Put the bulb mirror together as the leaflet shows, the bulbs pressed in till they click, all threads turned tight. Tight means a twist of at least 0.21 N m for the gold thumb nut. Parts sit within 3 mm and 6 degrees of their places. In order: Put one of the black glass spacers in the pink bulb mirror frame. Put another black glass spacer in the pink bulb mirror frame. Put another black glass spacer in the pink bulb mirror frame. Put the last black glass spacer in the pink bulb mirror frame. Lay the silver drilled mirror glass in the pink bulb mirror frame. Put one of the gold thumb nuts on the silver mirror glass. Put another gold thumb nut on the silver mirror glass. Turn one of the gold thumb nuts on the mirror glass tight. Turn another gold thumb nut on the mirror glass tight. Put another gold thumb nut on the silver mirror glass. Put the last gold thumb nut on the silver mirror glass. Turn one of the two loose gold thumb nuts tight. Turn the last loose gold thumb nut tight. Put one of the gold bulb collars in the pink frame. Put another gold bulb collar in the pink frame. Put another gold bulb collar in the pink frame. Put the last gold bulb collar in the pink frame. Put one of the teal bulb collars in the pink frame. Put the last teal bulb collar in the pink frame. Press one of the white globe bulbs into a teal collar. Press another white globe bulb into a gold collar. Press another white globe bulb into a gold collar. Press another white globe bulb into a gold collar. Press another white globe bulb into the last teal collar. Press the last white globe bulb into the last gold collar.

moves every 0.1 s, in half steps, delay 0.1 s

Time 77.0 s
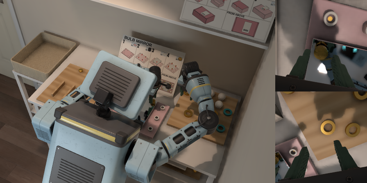C547 R576826544503600499581497442050e587789471 L528848557500600500456500410042e452804551

L405482534500450500500e408496553
L395500537498448500500e393508550
L393508538498448500500e392514542
L391508538498446500500e392514534
L391508538498446500500e393514526
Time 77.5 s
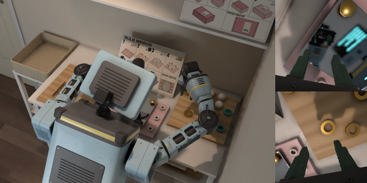C547 R576825544503600499581497442050e587788471 L503844566500600501500501400042e427803564

L393506538498448500500e393510517
L393508538500448500500
L393506538500448500500
L391506540498448500500
L393506538498448500500
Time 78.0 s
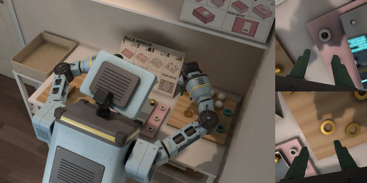C547 R576826544503600499581497442050e587789471 L474845576501600501549500413042e398806568

L393506538500448502500e403500483
L399508535500450502500
L410512533500456500500
L431518525500466500500
L454526516500478500500
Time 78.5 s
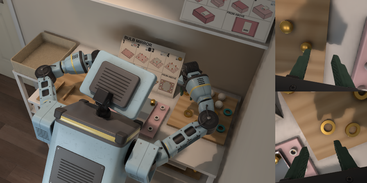C547 R576826544503600499581497442050e587789471 L447848586500600500583500444042e374808563

L477524508500488500500
L491512504
hold
hold
hold
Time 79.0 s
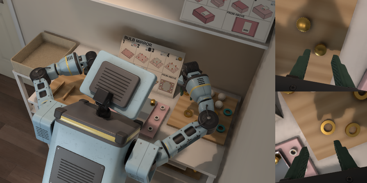C547 R576826544503600499581497442050e587789471 L440852589500600500589500454042e368810561

L500522500
L498544498
L498550498
L500544500
L500526500
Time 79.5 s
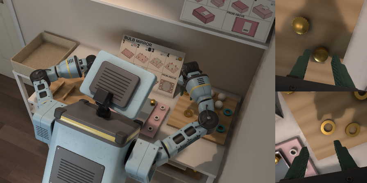C547 R576826544503600499581497442050e587789471 L440860588500600500589500454042e368813561

hold
L500500500
hold
R500500500500500500493 L500500500500500500460
L500500500500500500460
L500500500500500500466
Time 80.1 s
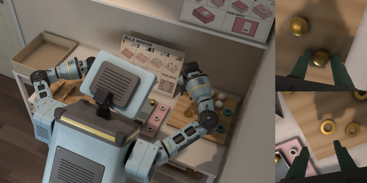C547 R576826544503600499581497442043e587789471 L440862588500600500589500454034e367814560

hold
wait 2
R496502501500498500500 L500496500
R481506506500492500500 L502478500e500482502
R462510513500482500500 L503456495
R440516519500470502500 L513436479
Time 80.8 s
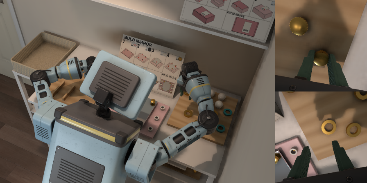C547 R574826544503600499583497444043e587789472 L440861588500600500589500454026e368813561

R423522524500462502500 L527430460
R411526526500458502500 L547450434
R405528527500454502500 L560476414
R404530530499452504500 L566490405498498500500
R404530530499454504500e460508550 L566494405e560494517
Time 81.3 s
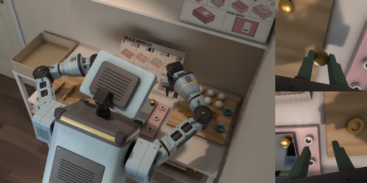C547 R553832551502600500597498476043e581792481 L449847575500600501589501454026e374808563

R413528526500458502500 L566496405e566492516
R427528522500464502500 L568496402e574492515
R450530515500474502500 L568498402e581476512
R469528510500484500500 L566498405e587466507
R486518503500492500500 L560500414
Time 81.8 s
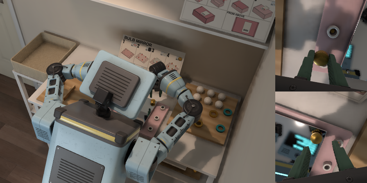C547 R532840557500600500599500512043e572794492 L467846548499600500589501455026e394805568

R496506501 L549504426
L537512446
L526518465
L513514483
hold
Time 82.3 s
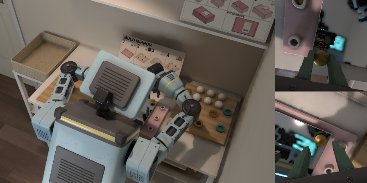C547 R530843558500600500599500515043e571796493 L479848531499600500589501455026e412803567

hold
hold
hold
R500520498 L496510501
R500540498 L494518503
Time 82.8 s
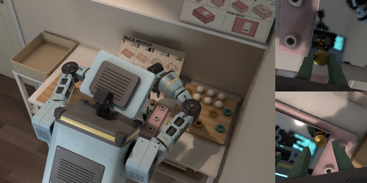C547 R530843558500600500599500515043e571796493 L479849530500600500589500455026e412804567

R500550498 L496518503
R500542500 L500512502
R500524500 L500510500
R500508500 L500510500
L500510500
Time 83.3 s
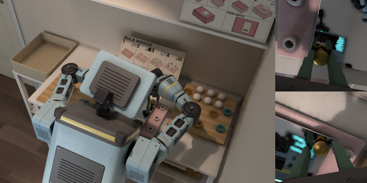C547 R530853558500600500599500515043e572801493 L479853531500600500589500455026e411806568

L500510500
hold
hold
R500500500500500500460
R500500500500500500460
R500500500500500500464
